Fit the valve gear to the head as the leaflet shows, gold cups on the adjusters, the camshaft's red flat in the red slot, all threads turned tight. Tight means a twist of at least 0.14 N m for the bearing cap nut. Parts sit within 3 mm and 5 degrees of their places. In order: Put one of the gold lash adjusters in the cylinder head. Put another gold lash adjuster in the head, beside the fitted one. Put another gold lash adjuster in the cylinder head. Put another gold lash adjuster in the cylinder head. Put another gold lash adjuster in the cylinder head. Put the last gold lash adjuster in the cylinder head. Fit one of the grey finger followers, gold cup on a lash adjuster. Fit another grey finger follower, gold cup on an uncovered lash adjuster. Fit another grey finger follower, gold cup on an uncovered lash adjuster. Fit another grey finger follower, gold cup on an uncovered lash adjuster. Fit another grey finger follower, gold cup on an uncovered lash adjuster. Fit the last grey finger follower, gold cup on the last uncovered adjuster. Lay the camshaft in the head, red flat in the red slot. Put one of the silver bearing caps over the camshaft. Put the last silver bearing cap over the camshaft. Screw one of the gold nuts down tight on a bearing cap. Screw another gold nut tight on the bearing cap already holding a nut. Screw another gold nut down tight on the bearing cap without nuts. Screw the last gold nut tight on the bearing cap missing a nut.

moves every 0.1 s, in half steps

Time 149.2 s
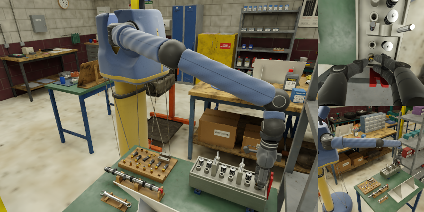C523 R602657414501600501546499589013t500481677i515517678m485516678e511532468

R498440505
R493426508
R479420512
R458430519t500499500i500502500m500502500
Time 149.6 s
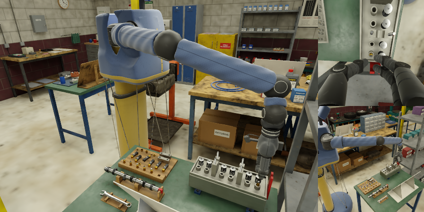C523 R600643415502600500546499589013t500481677i515517678m485516678e505522464

R432452529
R411470537e406472459
R398484542e398478461
R397490545
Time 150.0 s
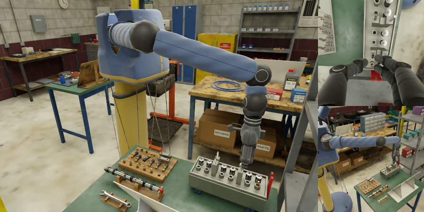C523 R582636422502600500546500589015t500481677i515518678m485518678e482513454

R396494546
R396496546502500504500
R396502546e408500483
R396508546e406500486
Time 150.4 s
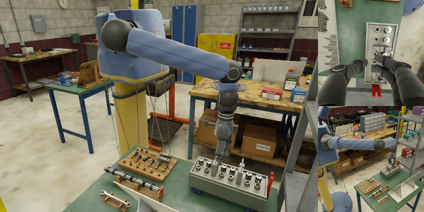C523 R560635431501600499546500589016t500481677i515518678m485518678e458511448

R397516543
R397524543
R398534542
R402538541e420518499
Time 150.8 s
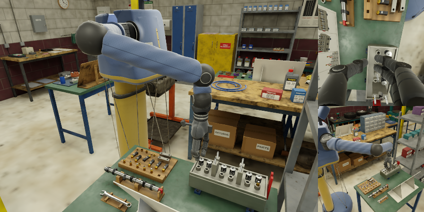C523 R537640439501600499546500589016t500481677i515518678m485518678e436514446

R405540542
R405540542501500502500
R402544541
R404542540
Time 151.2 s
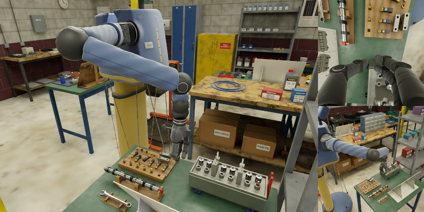C523 R516650447500600500547500589016t500481677i515518678m485518678e418518447

R405542542
R405542542e423518515
R410538539
R417536536499500503500
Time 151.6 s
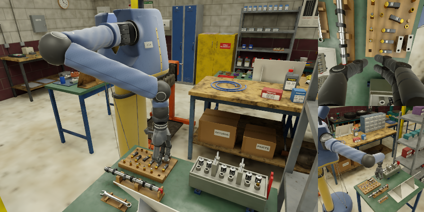C523 R496659455500600500546500589016t500481677i515518678m485518678e401523450

R439542526
R465544516500500500500
R484540509
R495530504
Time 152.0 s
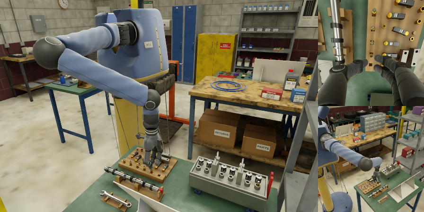C523 R487669459499600499546501589016t500481677i515518678m485518678e396527451

R499514503
hold
hold
hold
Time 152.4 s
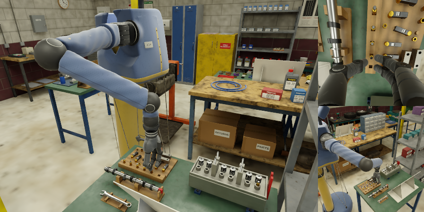C523 R487671459499600500547501588016t500481677i515518678m485518678e396528451

R501498502
hold
hold
hold
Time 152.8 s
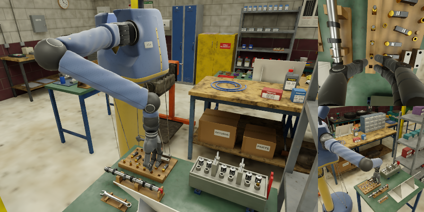C523 R487671459499600500547501589016t500481677i515518678m485518678e396528451

hold
hold
R501496502
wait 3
R501504502
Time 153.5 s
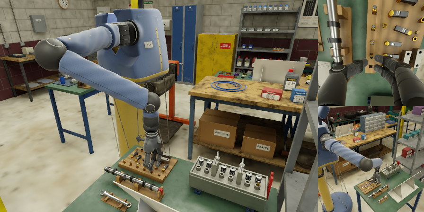C523 R487671459499600500547501589016t500481677i515518678m485518678e396528451

R501512502e516502497
R502522504
R503524501500500500500
R499522503
